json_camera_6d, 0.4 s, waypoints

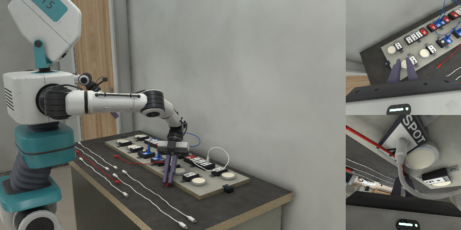R -20 265 1313, -15 87 -47, 96 3 -27, 11. L -320 3 1826, 59 76 27, 19 20 -96, 19. Base. Camera 554, -3 -98 -21
{"right": {"position": [-0.020, 0.265, 1.313], "rotation": [0.220, 0.492, 0.843, 0.963, 0.028, -0.268], "gripper": 0.011}, "left": {"position": [-0.320, 0.003, 1.826], "rotation": [0.787, -0.616, 0.033, 0.193, 0.195, -0.962], "gripper": 0.019}, "base": [0.000, 0.000, 0.000]}

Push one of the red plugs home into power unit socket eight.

{"right": {"position": [-0.021, 0.241, 1.308], "rotation": [0.231, 0.464, 0.855, 0.962, 0.024, -0.273], "gripper": 0.000}, "left": {"position": [-0.320, 0.003, 1.826], "rotation": [0.787, -0.616, 0.033, 0.193, 0.195, -0.962], "gripper": 0.019}, "base": [0.000, 0.000, 0.000]}
